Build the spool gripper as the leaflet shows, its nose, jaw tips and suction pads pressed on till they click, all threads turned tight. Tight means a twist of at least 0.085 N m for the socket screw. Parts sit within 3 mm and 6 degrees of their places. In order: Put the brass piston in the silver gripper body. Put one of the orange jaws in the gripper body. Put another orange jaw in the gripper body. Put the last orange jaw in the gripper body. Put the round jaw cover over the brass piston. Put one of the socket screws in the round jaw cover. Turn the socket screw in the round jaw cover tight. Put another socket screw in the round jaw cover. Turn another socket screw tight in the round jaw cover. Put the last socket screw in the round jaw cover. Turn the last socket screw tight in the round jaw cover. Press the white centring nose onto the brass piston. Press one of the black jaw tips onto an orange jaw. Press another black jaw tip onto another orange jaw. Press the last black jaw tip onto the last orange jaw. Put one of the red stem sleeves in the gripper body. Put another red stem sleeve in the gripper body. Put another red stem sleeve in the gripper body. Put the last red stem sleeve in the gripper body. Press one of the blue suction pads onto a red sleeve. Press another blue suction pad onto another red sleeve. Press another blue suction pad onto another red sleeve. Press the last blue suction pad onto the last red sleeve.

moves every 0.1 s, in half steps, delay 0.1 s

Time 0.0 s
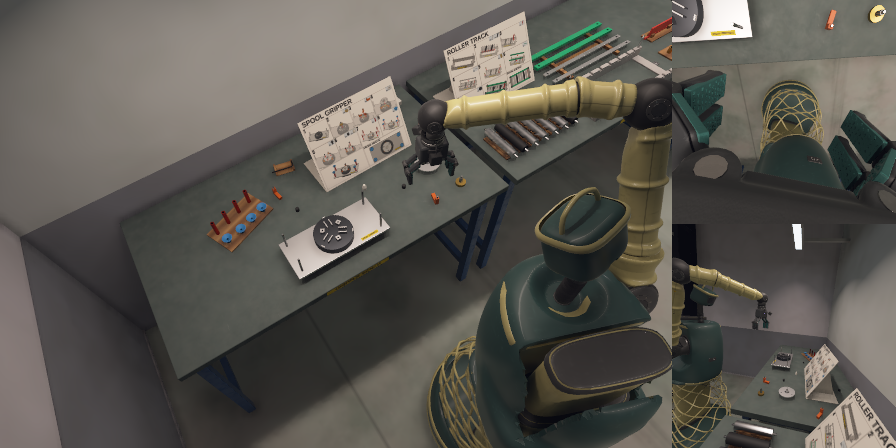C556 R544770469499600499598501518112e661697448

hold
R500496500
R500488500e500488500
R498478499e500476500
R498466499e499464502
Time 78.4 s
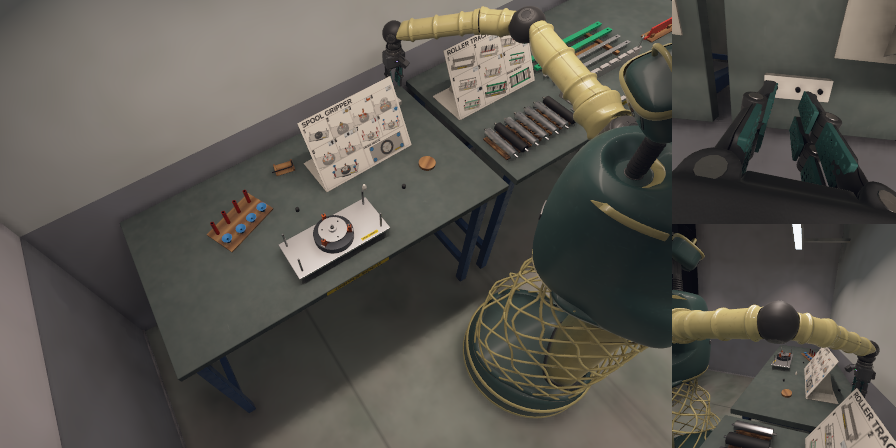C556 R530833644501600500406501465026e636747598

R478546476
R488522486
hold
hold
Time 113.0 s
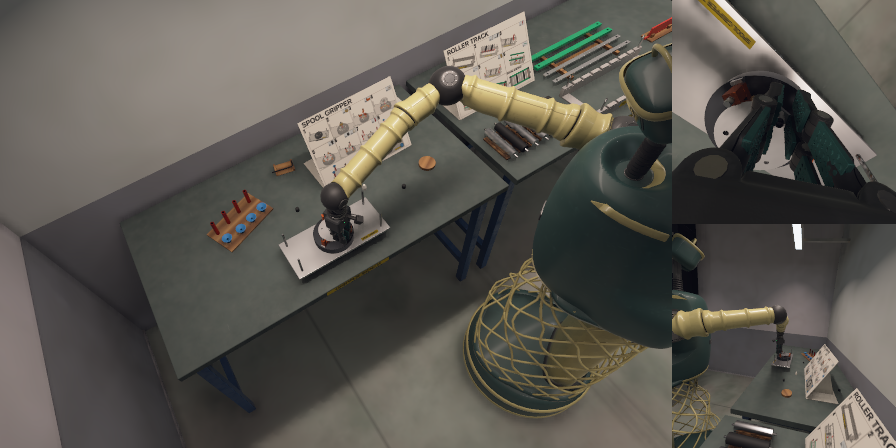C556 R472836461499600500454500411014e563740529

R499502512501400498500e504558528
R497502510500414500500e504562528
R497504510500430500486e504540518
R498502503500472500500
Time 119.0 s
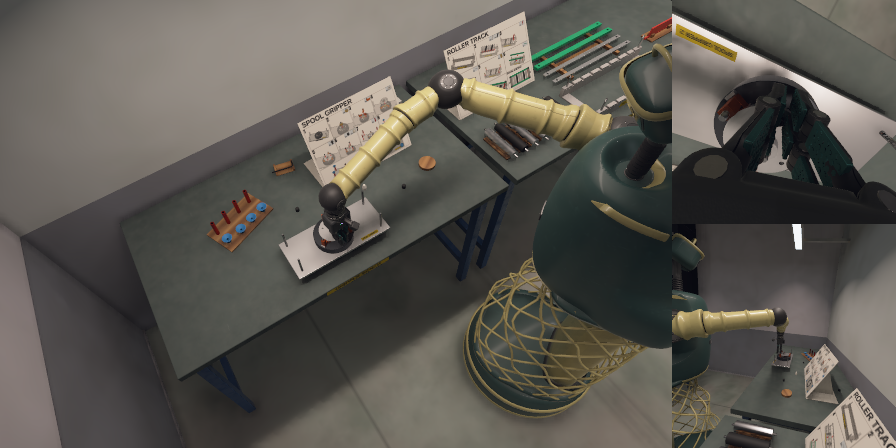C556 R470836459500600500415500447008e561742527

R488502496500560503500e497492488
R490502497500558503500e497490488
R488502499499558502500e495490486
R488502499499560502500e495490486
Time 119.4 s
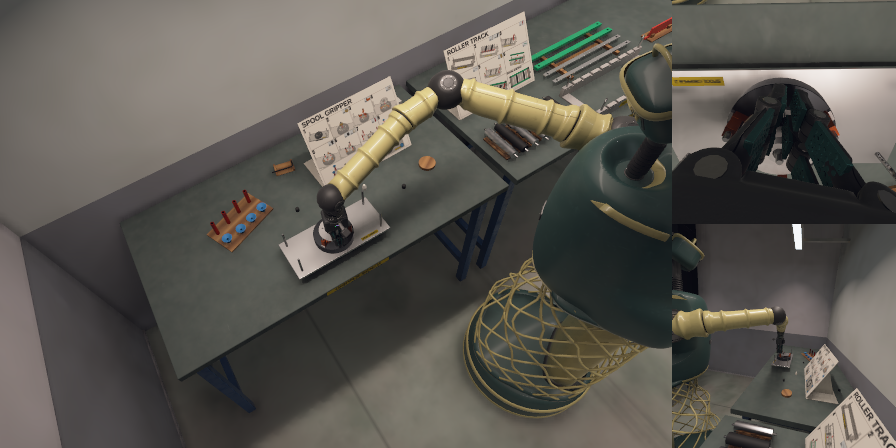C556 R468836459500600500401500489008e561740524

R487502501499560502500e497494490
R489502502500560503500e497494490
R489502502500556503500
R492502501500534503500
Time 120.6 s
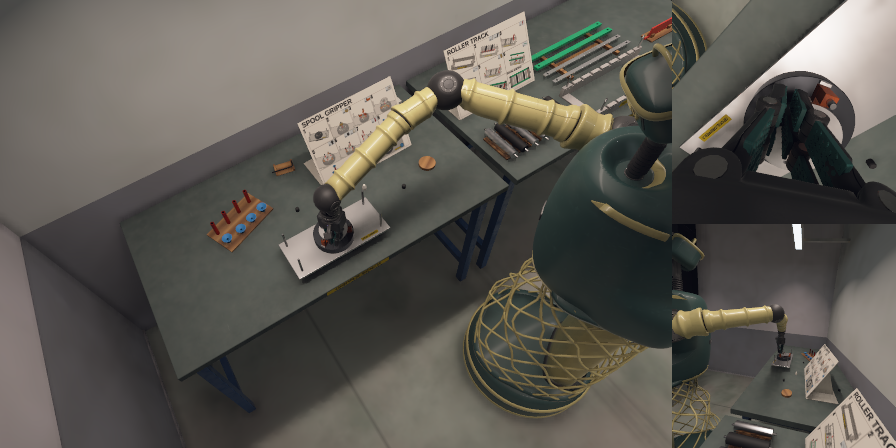C556 R466836459500600500411500547008e560738521

R489504509500580503500e500490493
R491504509500572503500e502488494
R494504508500550503510
R496504502500504503505
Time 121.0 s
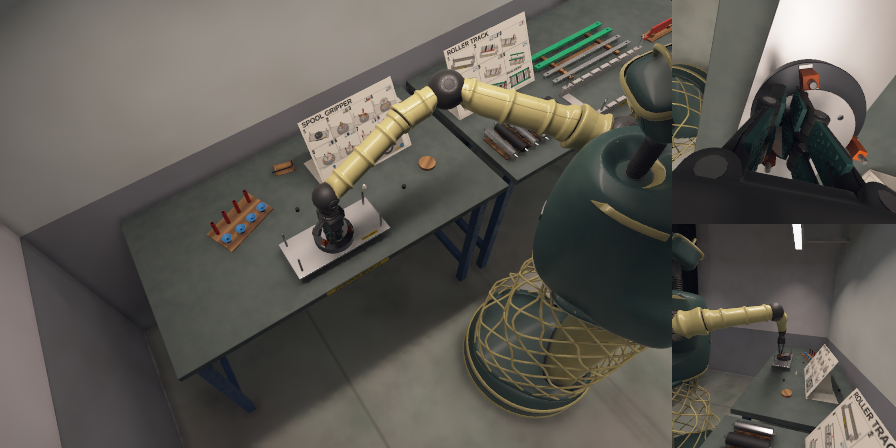C556 R465836461500600500448500586009e560735520

R501504496500460500500e501512508
R506504492500424500500e502530521
R510502490500402500500e502528521
R512502494500392500500e503522520
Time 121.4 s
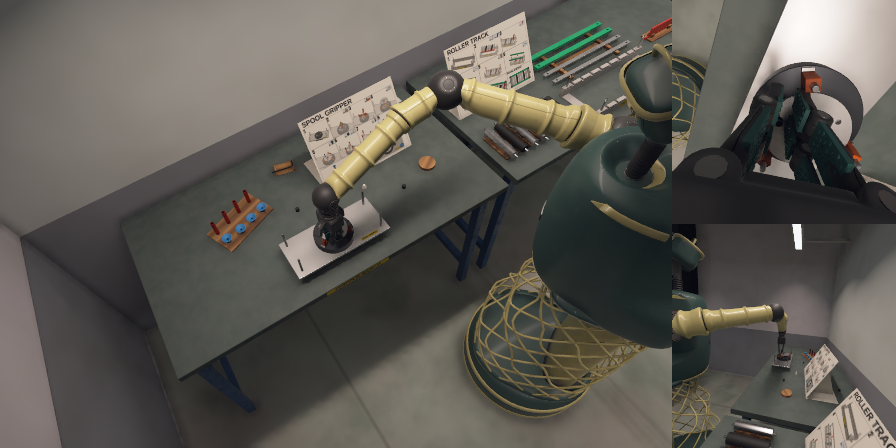C556 R465836460500600500421500562013e560739522

R514502495500392500500e506518522
R514502498500392500500e506518522
R512502501500396500500e508518523
R514502505500396500500e505516521
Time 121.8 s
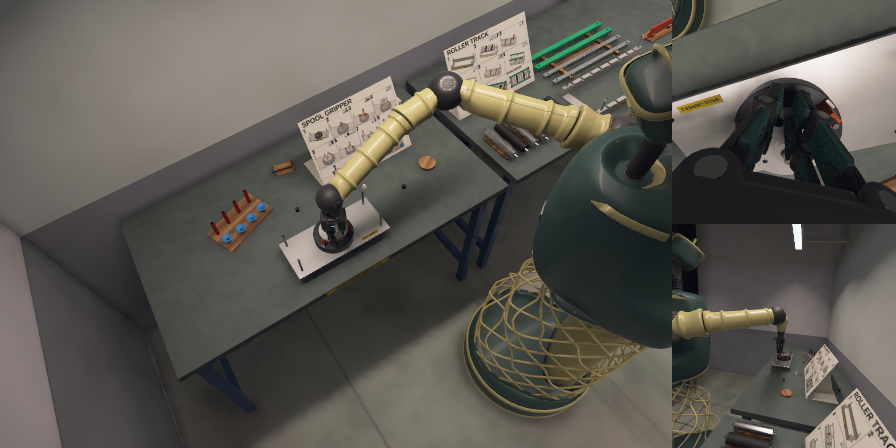C556 R468836459500600500401500486013e561743527

R513502507498396499500e508516523
R511502508498396499500e506520522
R507502510500398500500e506518519
R506502512500396500500e505514516
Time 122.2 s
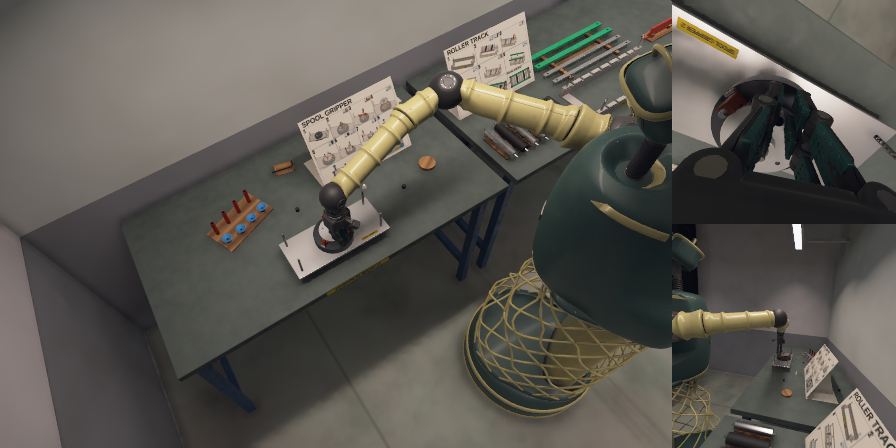C556 R471836460500600499440499420013e563746531

R503502512500398500500e504518515
R498504513501400498500e505516511
R496504512501406498500e501516506
R496504509498422499500e501514506
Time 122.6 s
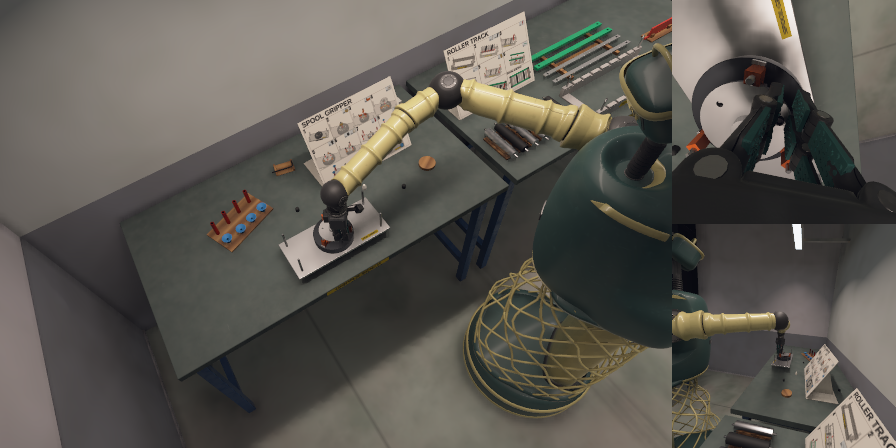C556 R471836463500600500511500401013e564749534

R498504506498444499500e501512506
R499504502500472500500
R498504499
hold
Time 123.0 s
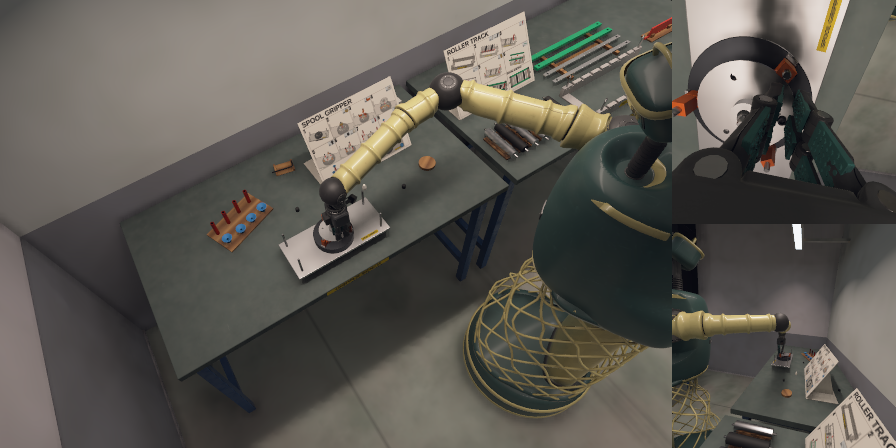C556 R471836465500600499544499410014e564751535

hold
R501504496500526500486
R503504492500550500500e498498496
R503504492500560500500
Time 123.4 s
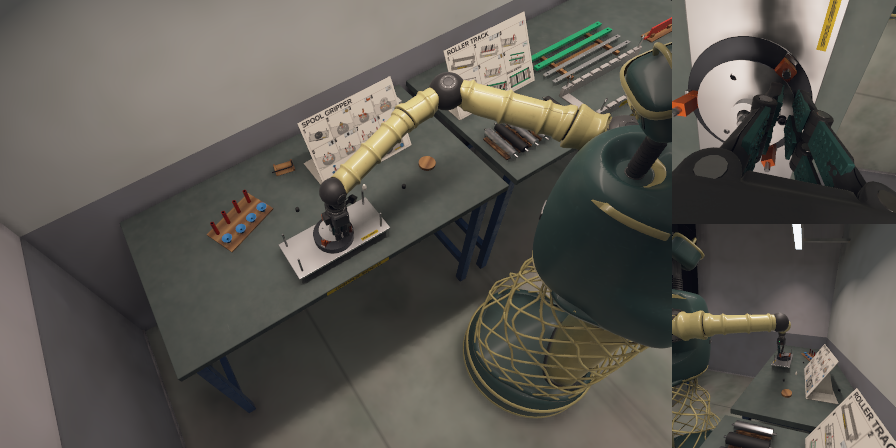C556 R471836464500600499537499407014e564750534

R500500500500490500500
hold
R499500502
hold
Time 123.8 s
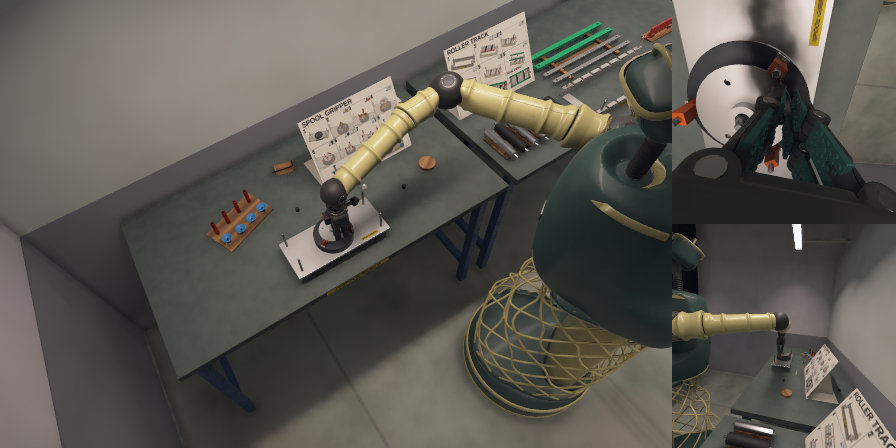C556 R471836464500600499533499405008e564749534

hold
R500500497500526500500e500502500
R502500494500552500500
R503502490500576500500e493434468
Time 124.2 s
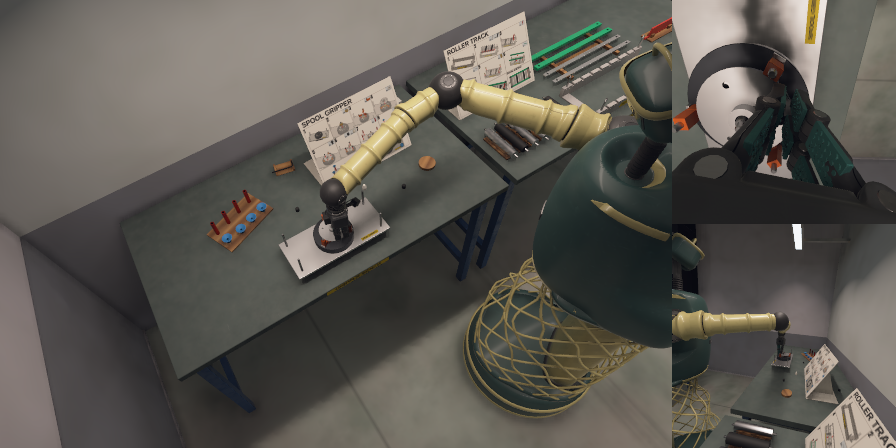C556 R471836463500600499514499401008e564749534

R501502488500594500500e492404450
R497502488502604501500
R495502489502606501500
R493502490500608500500e496476472
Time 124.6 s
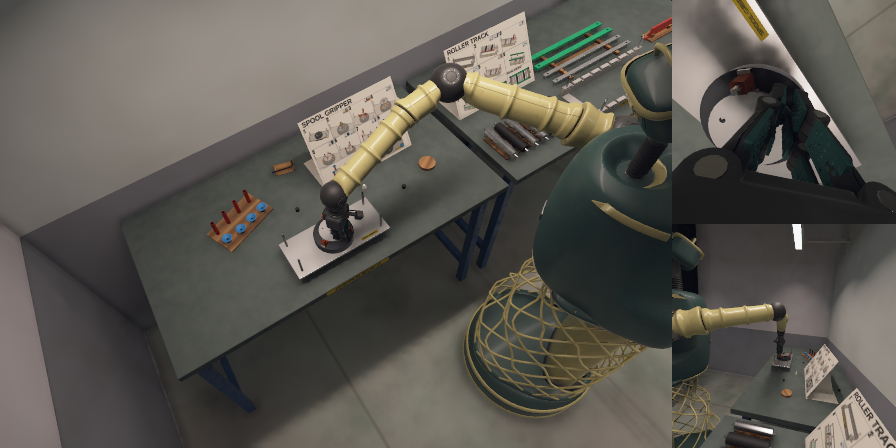C556 R471835461500600500453500412008e562735526

R491502491500608500500e492482470
R489504492500610500500e493480468
R486504495500610500500e495478466
R487504498499598502500e496480472
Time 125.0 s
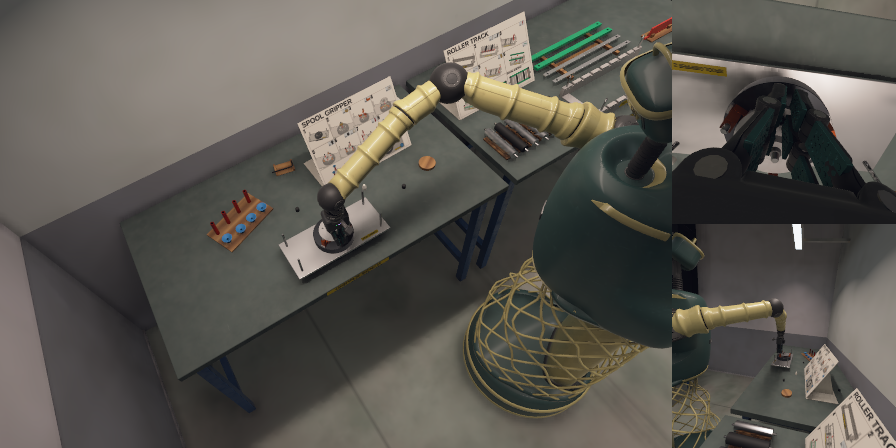C556 R469835459500600500401500483008e561729518

R490504500500580503500e496484478
R492504501500554500510
R496504499500526500505
hold
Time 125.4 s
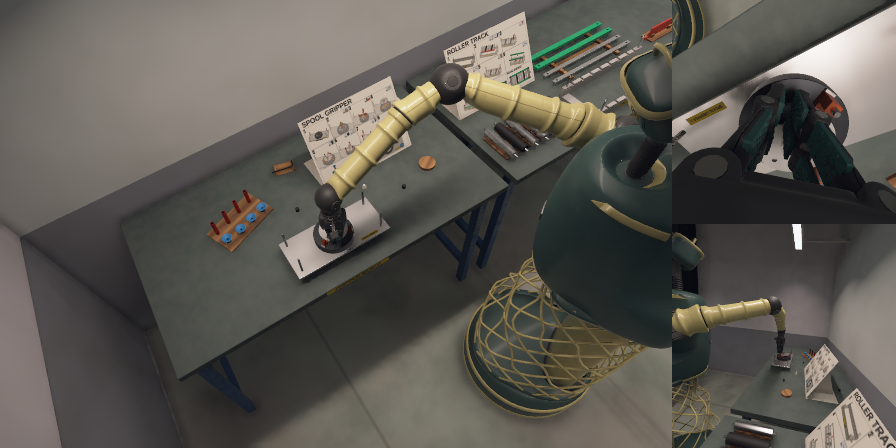C556 R467835459500600500403500525018e560726514

hold
R500502500
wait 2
R501500498500500500493
R501498498500500500493
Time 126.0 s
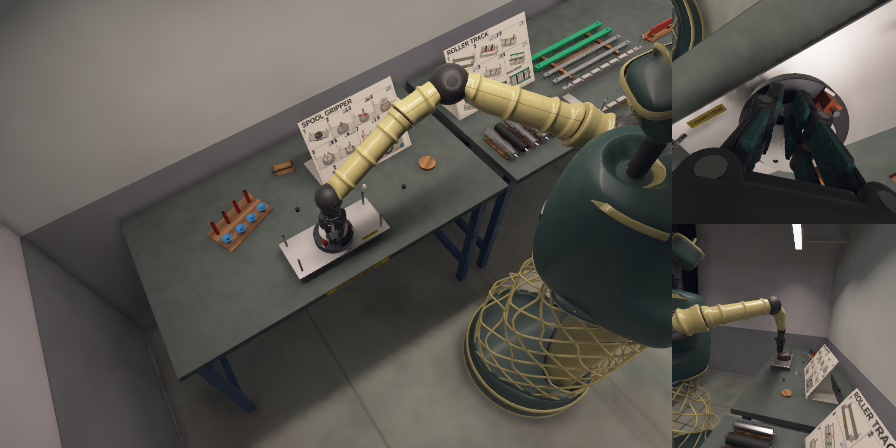C556 R467836459500600500403500526014e560726514

R501496498500498500487
hold
hold
R500496500500500500500
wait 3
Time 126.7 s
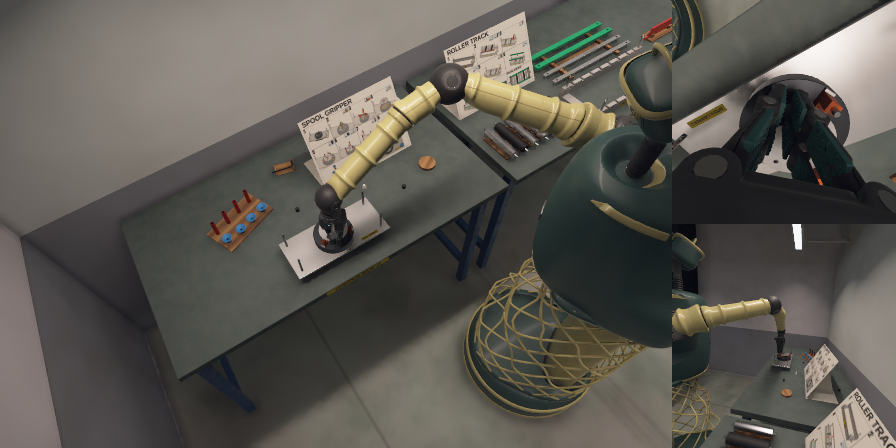C556 R467836459500600500403500525008e560726514

hold
R500494500
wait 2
R497494500500522500500
R496494502500542500500
R495494504502550501500
R495494504502552501500e499486484
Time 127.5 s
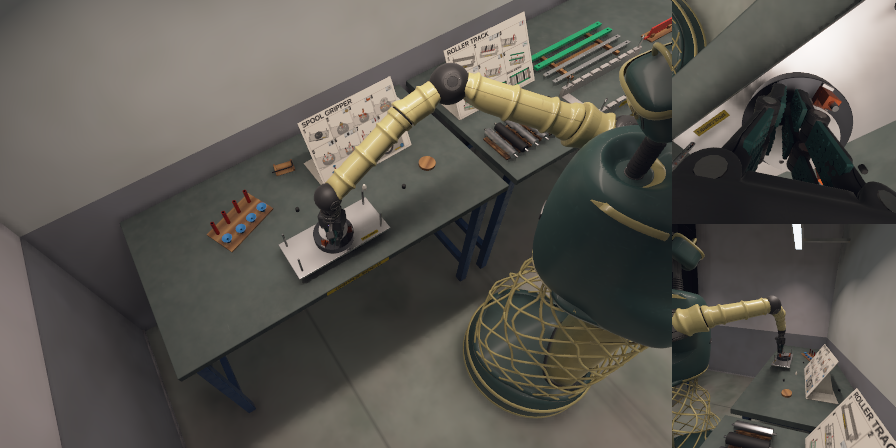C556 R467835459500600499410501544008e560724512

R495494504502550501500
R495494504502550501500
R495496504502552501500
R496496505500548500500e499490487
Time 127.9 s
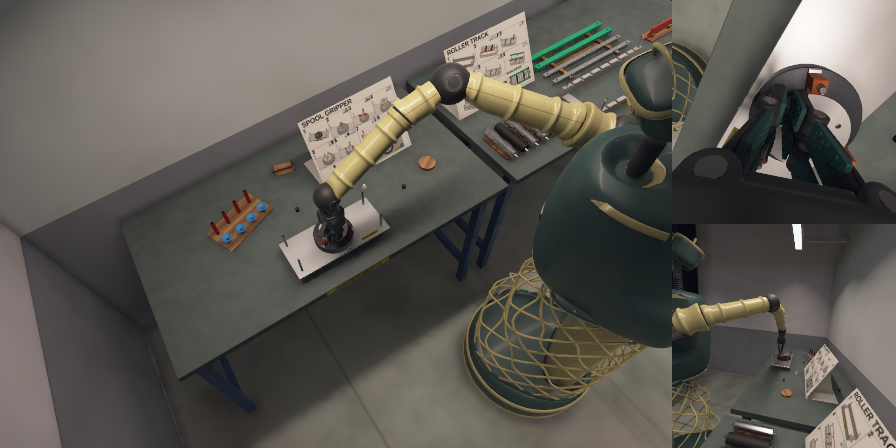C556 R466835460500600500430500571008e560722510

R501500498500482500500
hold
hold
hold
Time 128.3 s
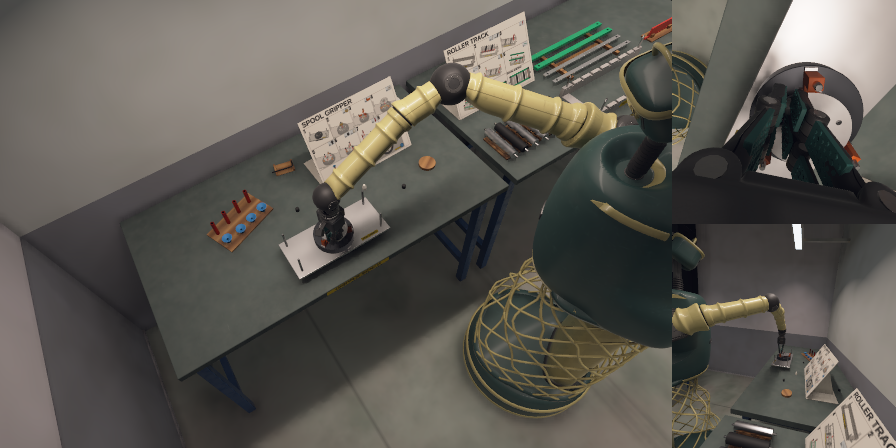C556 R466835460500600500431500572008e560722509

hold
R500500503500518500500
R499500504500536500500
R499500504500542500500
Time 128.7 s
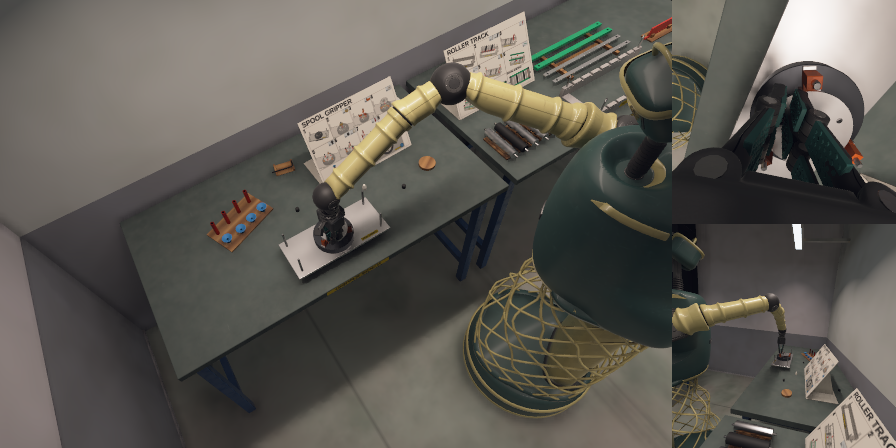C556 R465835460500600499440500580008e560721508

R498500503500540500500
R499500502500526500500
hold
hold
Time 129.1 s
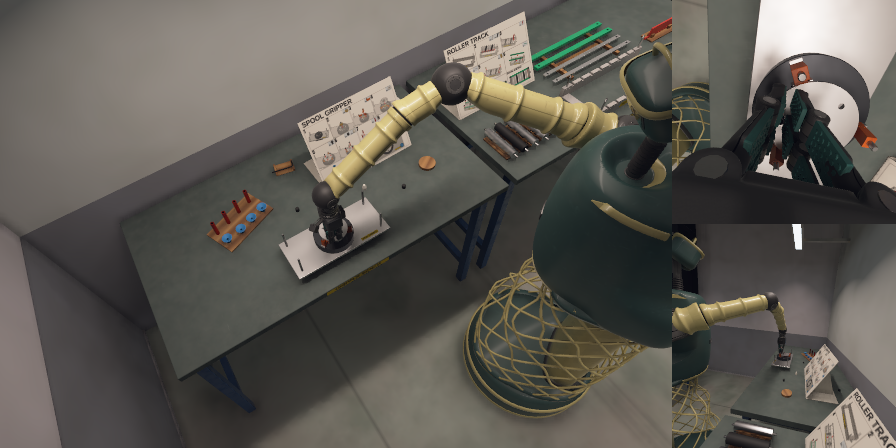C556 R465835461500600499456501590008e560720507

hold
hold
R500502500
R501504498e498506503
Re498506503
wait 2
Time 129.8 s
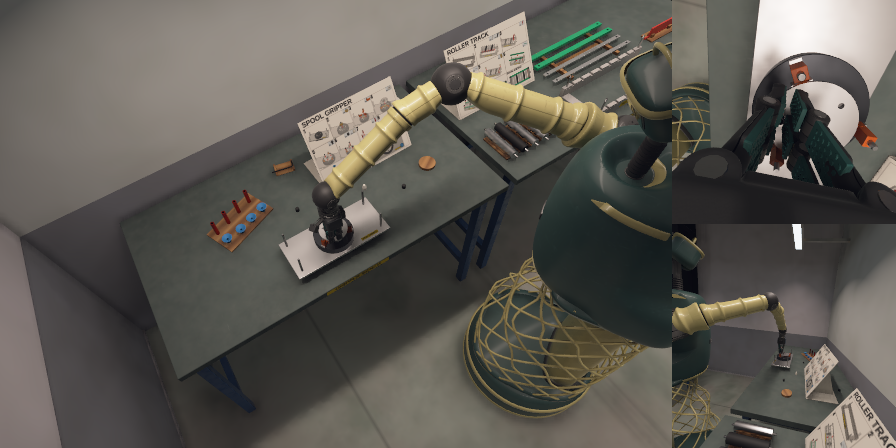C556 R465835461500600499457501590008e560720507

R500500500
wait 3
R500500500500500500510
R500500500500500500505
hold
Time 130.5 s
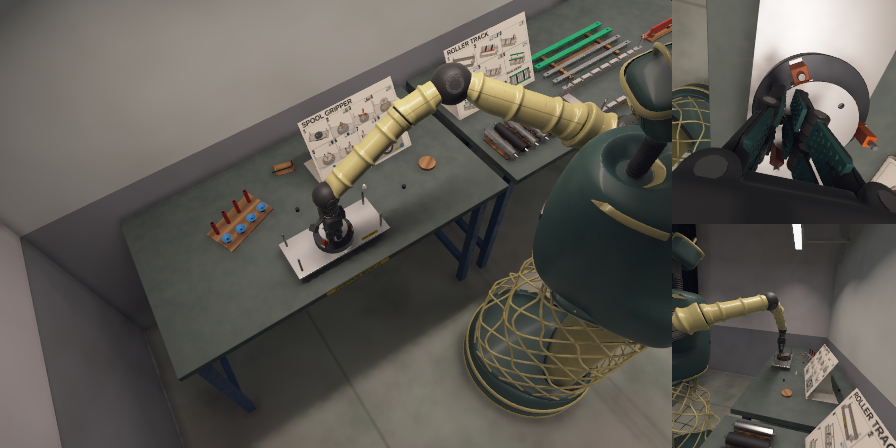C556 R465835461500600499457500590014e560720507

hold
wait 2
R501492498
R501484498
R501472498
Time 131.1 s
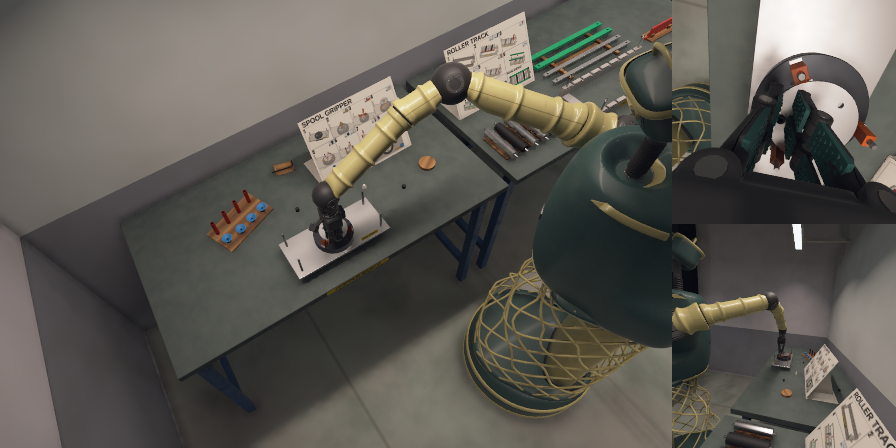C556 R465834461500600499457501590014e561719507

R502460501500500500512
R503434512500502500500
R510414524500504500500e526448522
R518406543500506500500e536440536
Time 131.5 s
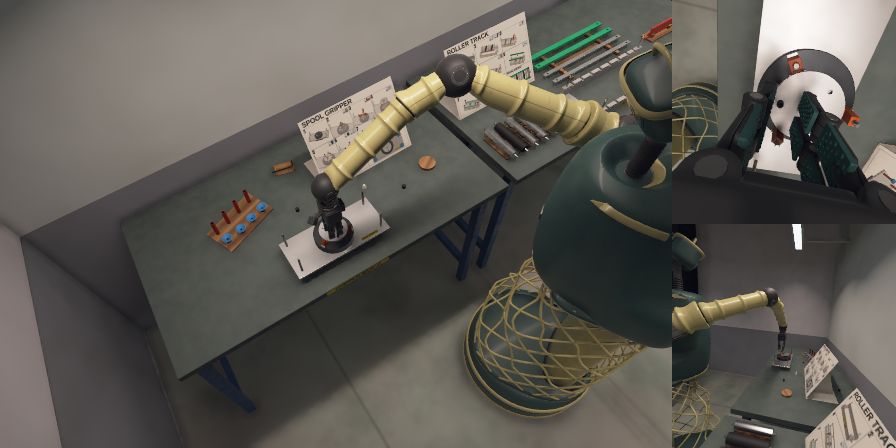C556 R466823462500600499457500590026e563714508

R527414559501508498500e542444545
R529424573501508498500
R531436580500508500500
R534442586500508500500
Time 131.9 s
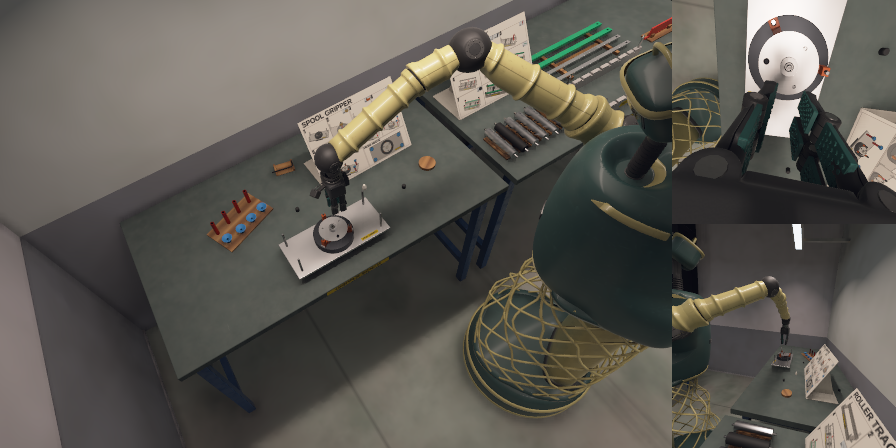C556 R472804478499600500463500593026e575698520

R537446589500508497500
R536450590500508497500e550470561
R535456592501508498500e551474562
R537460596501508498500
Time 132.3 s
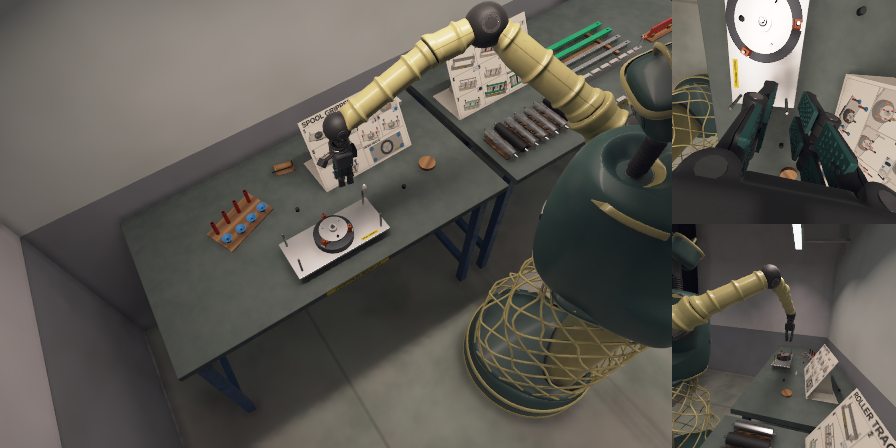C556 R480793497500600500469500595026e586690533

R537460596500508500500
R538464597500508500500
R537468596501508498500e553488553
R537472596500506497500
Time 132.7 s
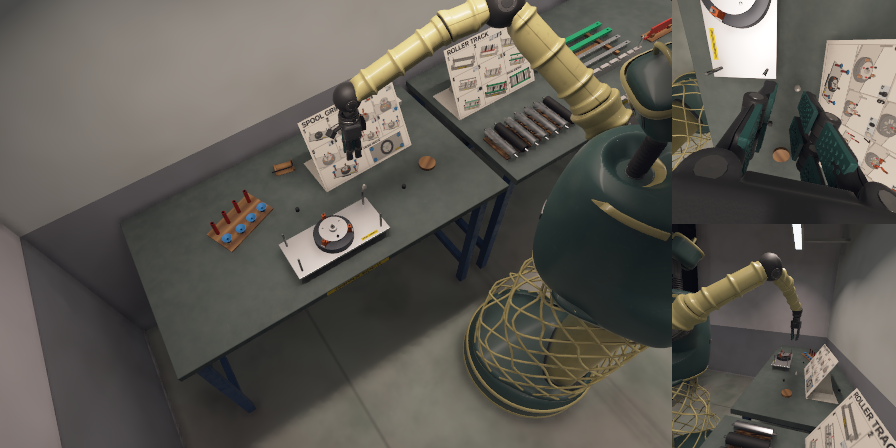C556 R488785518499600500475500597026e598686544

R536474597501506498500
R537474599500508500500
R538476597500508500500e550498546
R539478600501508498500e550502546
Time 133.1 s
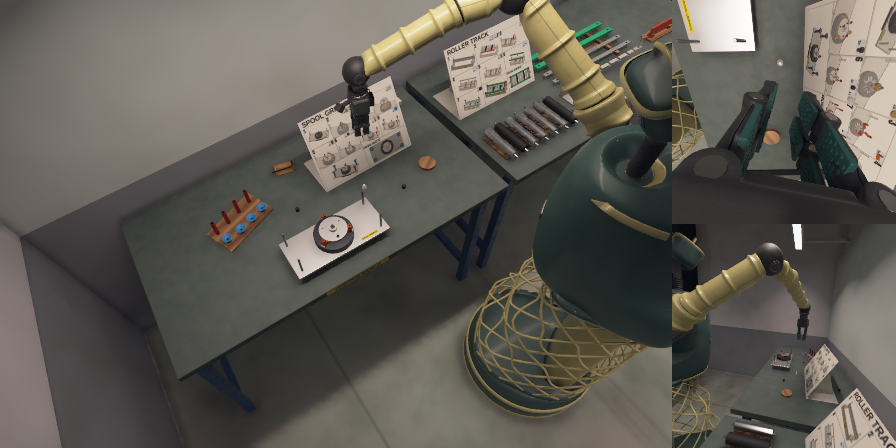C556 R496780540499600499480501598026e610684555

R538482601501508498500e547502541
R536484600501508498500e546504538
R536486597501508498500e543506536
R536488600500508500500e541508535
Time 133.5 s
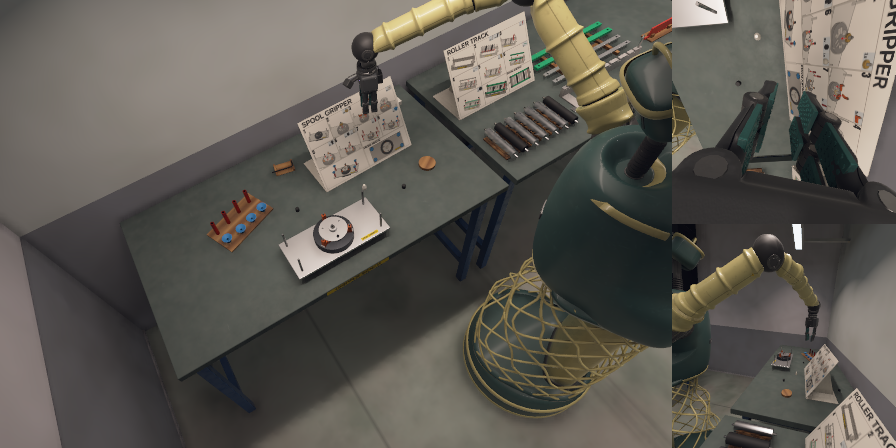C556 R504777562500600500485500599026e620685564

R538492601500508500500e541510535
R536494600503508500500e538512533
R536496600503506500500
R533498601500506500500
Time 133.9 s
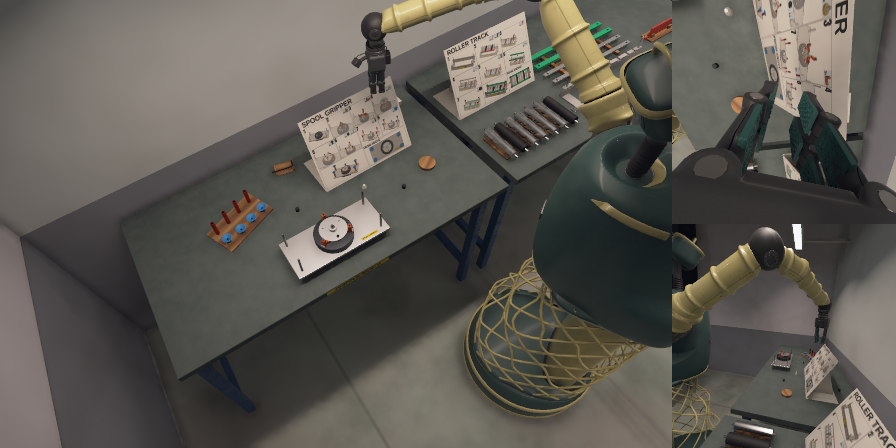C556 R513775584500600500491500600026e629688571

R533500601500508500500
R533504601501508498500e523524529
R532508599501508498500e520528530
R530514601503508500500e516530526
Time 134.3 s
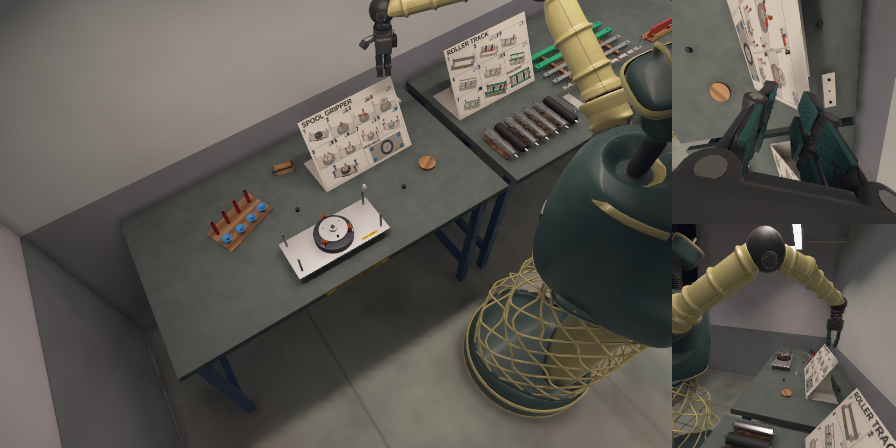C556 R520776606500600499497501600026e634693578

R529518600502508501500
R527524599500508500500
R526530598500506500500
R522540595503506500500
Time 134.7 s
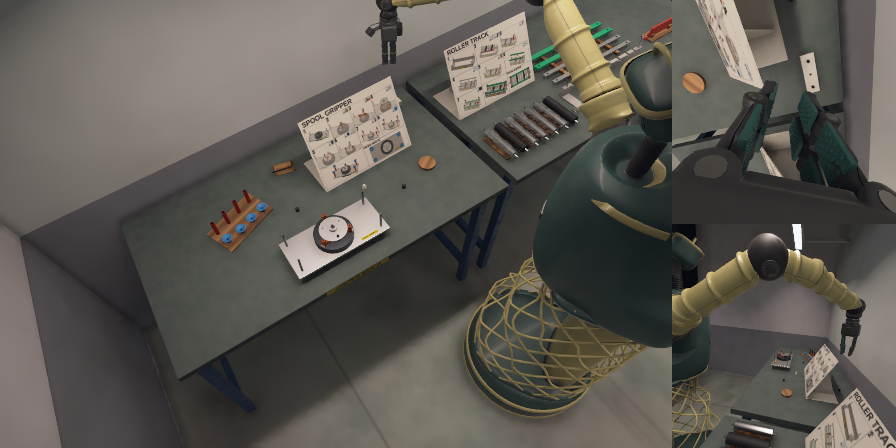C556 R525781626500600499502501600026e635699582

R520548591503508500500e491550523
R512562583503508500500
R504576572502508501500
R493588554502508501500
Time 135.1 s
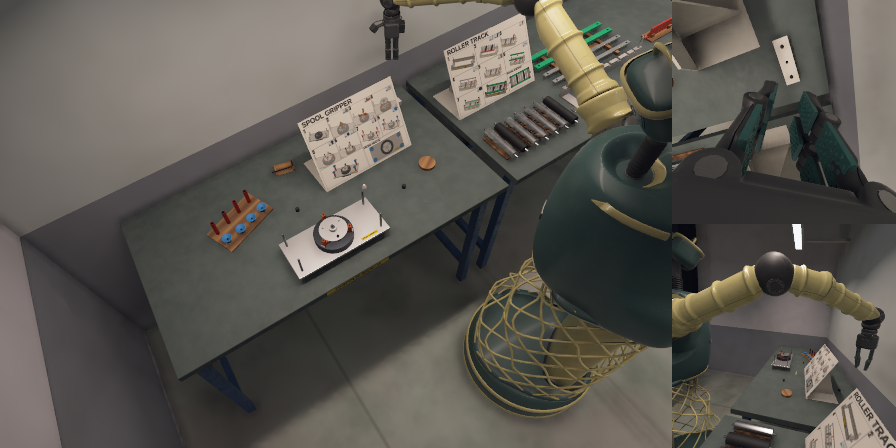C556 R529795647500600499508501600026e631713587

R485596534503508500500
R475602511503506500500
R467602491502506501500e462558502
R462600475502508501500e464554499
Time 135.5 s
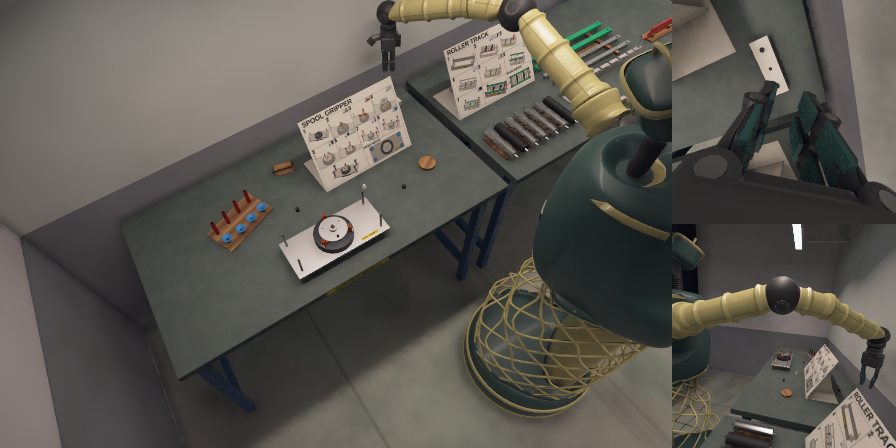C556 R525816651501600499514500599026e622726588

R459596465502508501500
R457588457502508501500
R460580453502506501500
R466560458502504501500
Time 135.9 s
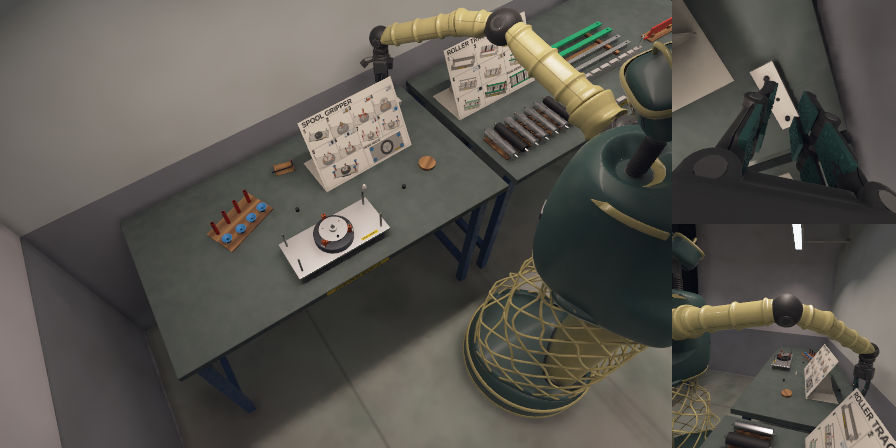C556 R518834645501600500519500598026e615734586

R478542469
R489520482
hold
hold
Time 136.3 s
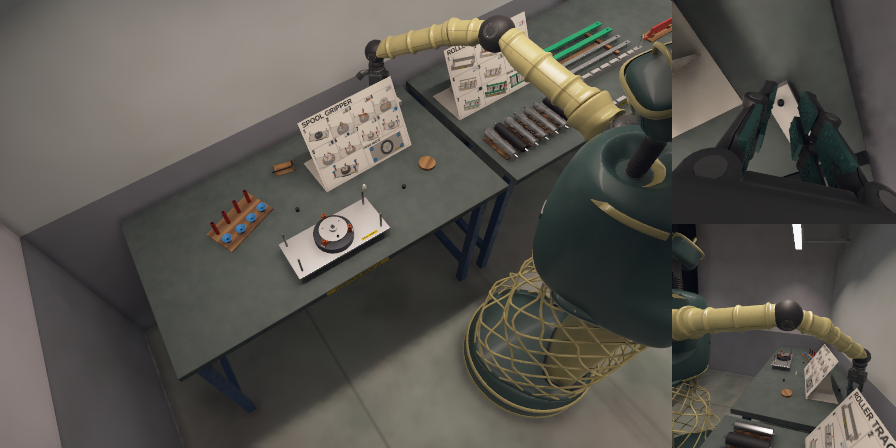C556 R513842640500600501520499598026e610738584

R501498498
R501502498500500500492
R500514500
R498526499
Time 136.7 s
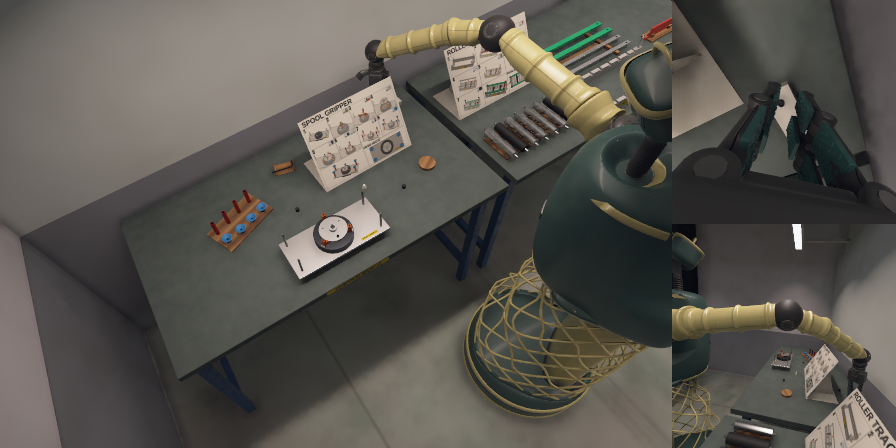C556 R514842640500600500520499598017e610738584

R498536499
R501540498
R501536498e498526503
R500526500
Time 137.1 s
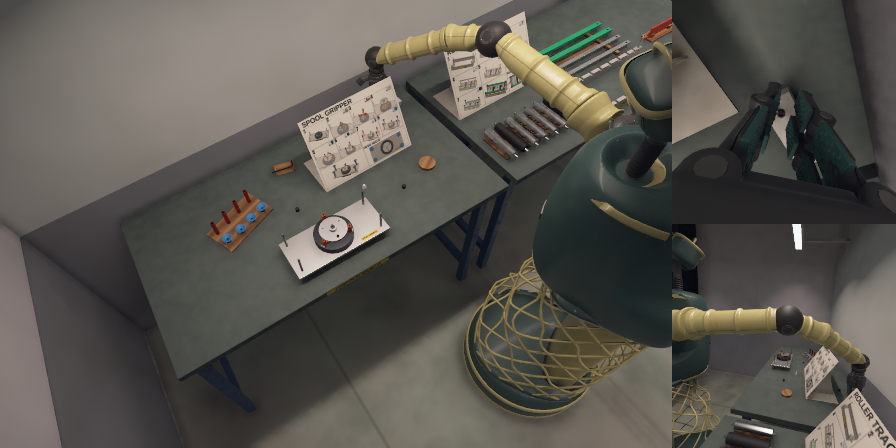C556 R513851640500600500520499598018e608744584

R501514498
R500502497
hold
R500498497500500500482
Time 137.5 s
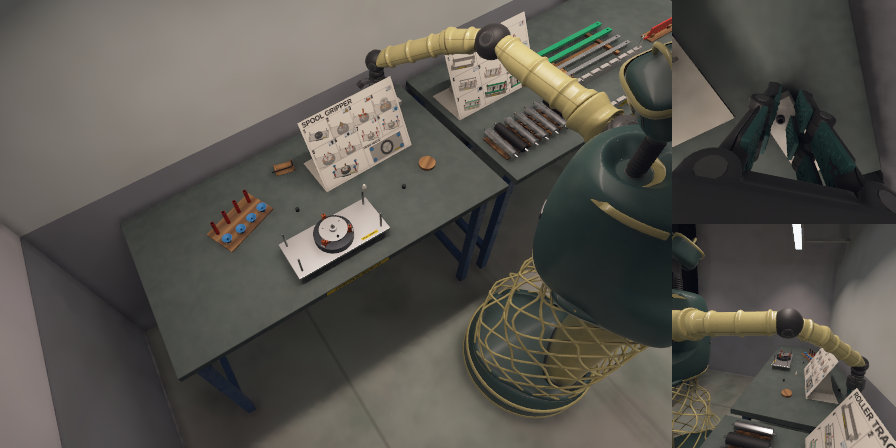C556 R514853639500600500520499598018e608745584

R500500500
R500500500
hold
hold
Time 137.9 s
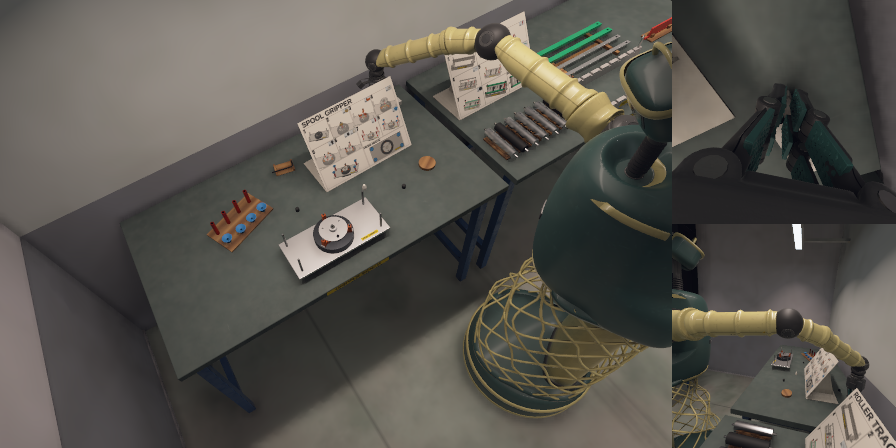C556 R514853640500600500520500598007e608745584

hold
R500484497
R502466501
R511438513
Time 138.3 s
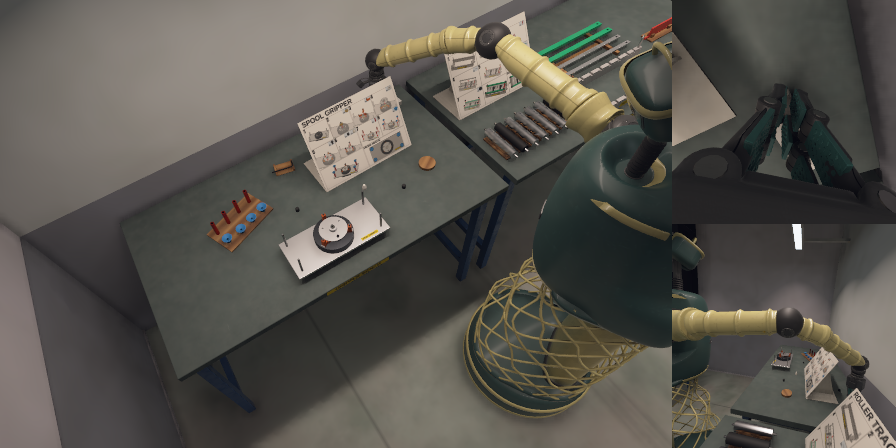C556 R514850640500600501520499598007e609743584

R521420522500502500500
R524402525500504500500
R523400519498504499500e533450506
R519394511498504499500e531450505
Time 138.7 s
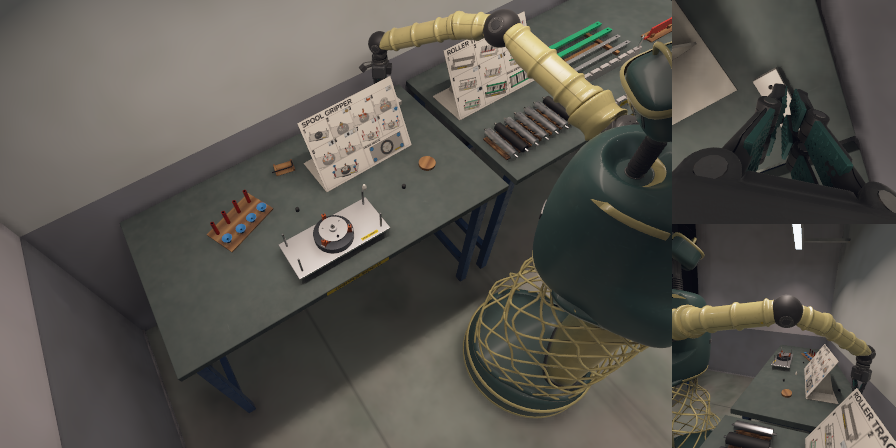C556 R518830645500600500522500598007e615732586

R515394503500504500500e530444500
R510392490500504500500e524440495
R503394475500504497500e519440487
R494398461501504498500e515438483
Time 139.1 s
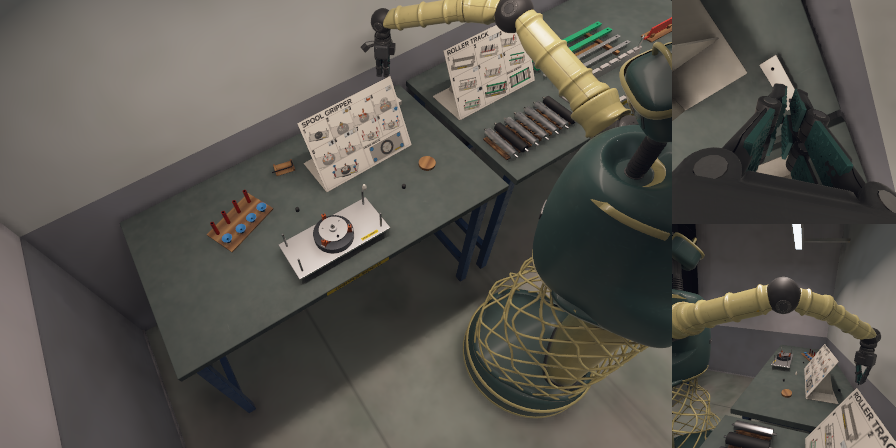C556 R520807643500600500525500597007e621719585

R486406448500504500500e511440481
R480416436498504499500e505446476
R475424425498504499500e500448473
R469436416e494452471
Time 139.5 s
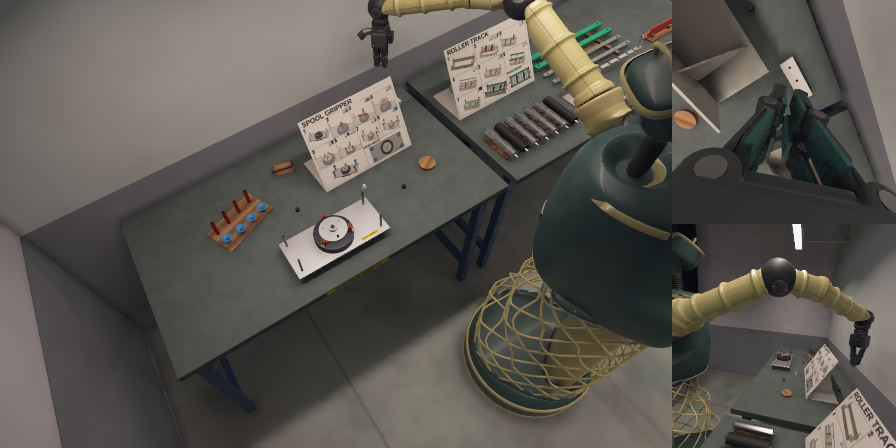C556 R516789630500600500528500596007e623706580

R466444414500504500500e490456470
R464452410500504500500e486460468
R462460406498504499500e480464466
R460468405498504499500e474470464
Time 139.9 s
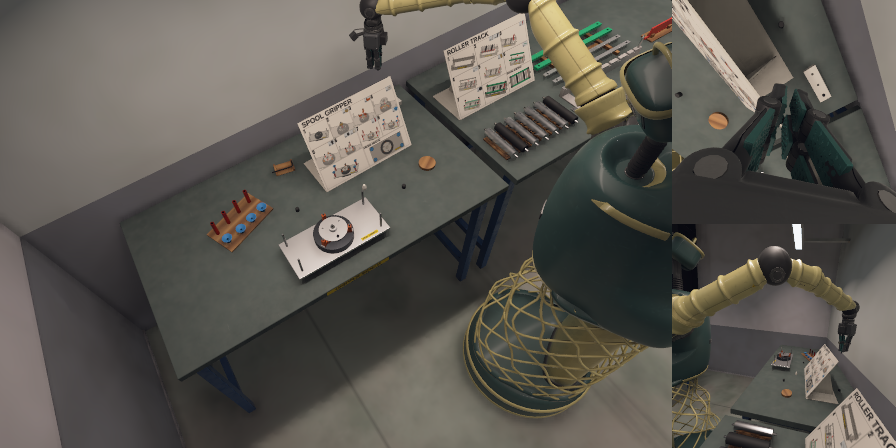C556 R509778611500600500531500595007e620697573

R456472404500504500500e473472463
R456478401500504500500e471476462
R456482401e469478460
R456488401500504500500e468482459
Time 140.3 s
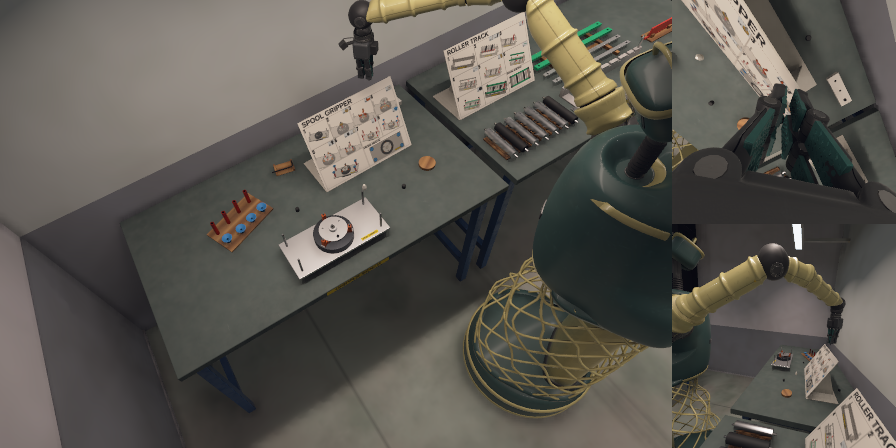C556 R499774590500600501533499594007e614691564

R456492401
R456496401497504500500
R456498401499504502500
R456502401500504500500e460494456
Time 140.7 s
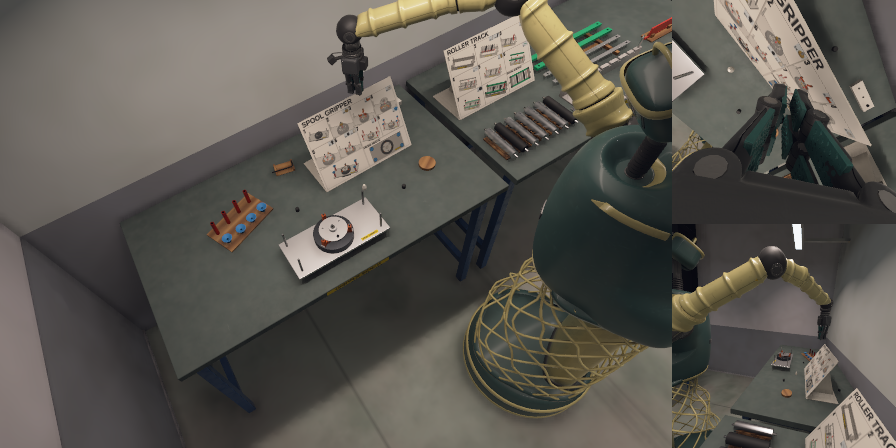C556 R489773569500600500536500593007e606688554

R454504400500504500500e457500457
R454508403499504502500e457502454
R454512403499504502500e456504451
R454516403500504500500e453508449
